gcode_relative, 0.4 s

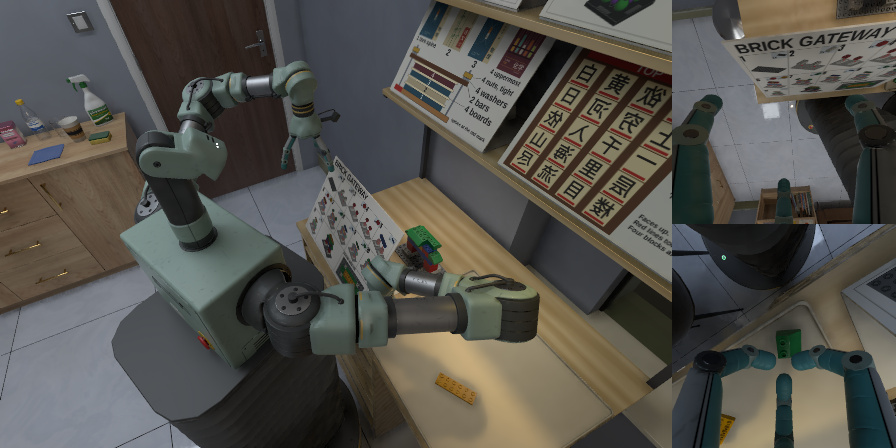R 291 -218 41, 0 0 -100, 100 5 0, 20, tips 0 -18 133, 15 9 132, -15 9 133. L 483 182 336, 0 0 -100, 0 -100 0, 142, tips 0 82 147, 71 -41 147, -71 -41 147. Base. Camera -127 -508 944, 51 51 -70, 65 -76 -8

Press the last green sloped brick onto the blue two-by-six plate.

T1 G91 G1 X-1.0 Y-0.4 Z-0.6 A0.0 B0.1 C0.2 S19.6
T2 G91 G1 X-0.1 Y-0.4 Z0.1
